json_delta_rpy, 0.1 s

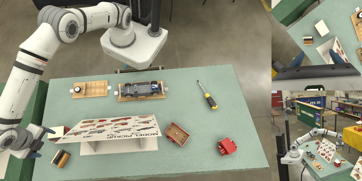R 746 79 234, 0 0 -100, -99 -13 0, 88. Base. Camera 578 463 892, -31 -25 -92, -52 85 -6

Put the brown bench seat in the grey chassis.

{"arm": {"position": {"x": 15.5, "y": 3.9, "z": -11.6}, "rotation": {"roll": 0.0, "pitch": 0.0, "yaw": -0.6}}}
